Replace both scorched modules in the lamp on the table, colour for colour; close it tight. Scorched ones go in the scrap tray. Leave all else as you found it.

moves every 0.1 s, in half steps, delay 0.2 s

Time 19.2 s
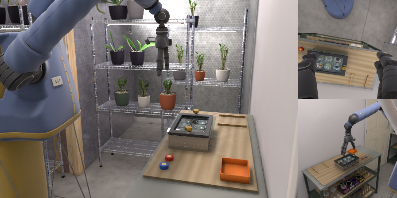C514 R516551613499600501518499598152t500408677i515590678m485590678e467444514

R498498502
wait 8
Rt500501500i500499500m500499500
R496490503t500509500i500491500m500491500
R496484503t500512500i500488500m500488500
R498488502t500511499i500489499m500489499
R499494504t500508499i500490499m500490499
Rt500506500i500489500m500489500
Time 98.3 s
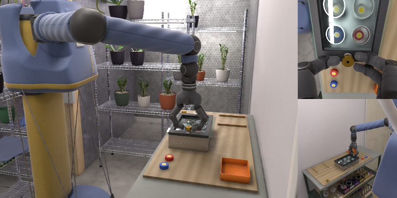C514 R542606540500600500595500469033t500471659i515527660m485527660e450494489

Rt500502500i500499500m500499500
Rt500503498i500498498m500498498
Rt500505496i500498497m500498497
Rt500508496i500495497m500495497
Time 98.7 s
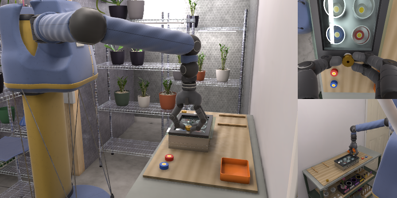C514 R542606540500600500595500469024t500476658i515523660m485522660e450494489

hold
R500496502t500508497i500495499m500495499
R500496502500498500500
R500496502500470500500i500495499
R500496502500432500500
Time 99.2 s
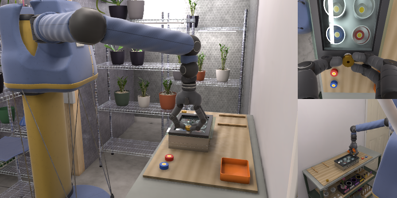C514 R541606540500600500595499469020t500478658i515520658m485520658e450494489

R500496502500410500500e503488503
R500496502500404500500
R501496504500404500500
R501496504500402502500t500509496i500494498m500495498e507486505
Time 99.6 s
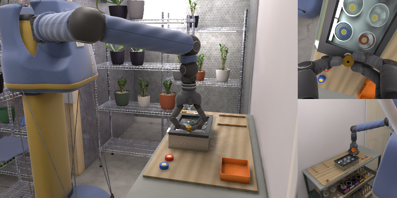C514 R542606539501600500598499519019t500478658i515520659m485519658e450491489

R501496504498402502500
R501496504498404500500e510482508
R499496504500404500500
R499496504500402500500e503484503
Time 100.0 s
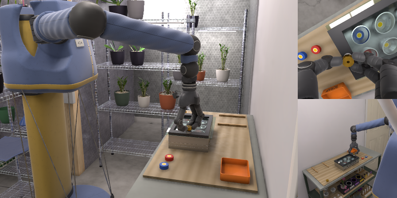C514 R542606539500600500560500580018t500478658i515520659m485518658e451487489

R499496504500404500500
R499496504500404500500
R499496504500404500500e510482510
R499496504498404500500
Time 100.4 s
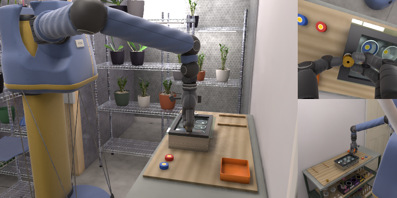C514 R542606539500600501490499600018t500478658i515520659m485518658e451484490

R497496505498402500500
R497496505500402500500e510482510
R497498505500404500500
R497498505500404500500
